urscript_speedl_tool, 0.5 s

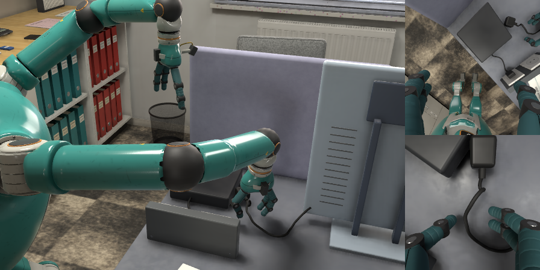R 140 728 975, -6 98 17, 94 0 35, 49, tips 0 -34 145, 12 33 147, -12 33 147. L -85 456 1138, 0 100 0, 46 0 -89, 126, tips 0 75 145, 12 -74 147, -12 -74 147. Camera 768, 0 45 89, 100 -1 0

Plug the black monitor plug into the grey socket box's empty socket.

speedl(in_tool([0.007, 0.002, -0.006, 0.01, -1.08, -0.01]), a=5) # right
rq_move(155) # right
set_thumb([0.000, 0.000, 0.000]) # right
set_index([0.000, 0.000, 0.000]) # right
set_middle([0.000, 0.000, 0.000]) # right
speedl(in_tool([0.000, 0.000, 0.000, 0.00, 0.00, 0.00]), a=5) # left
rq_move(0) # left
set_thumb([0.000, 0.000, 0.000]) # left
set_index([0.000, 0.000, 0.000]) # left
set_middle([0.000, 0.000, 0.000]) # left
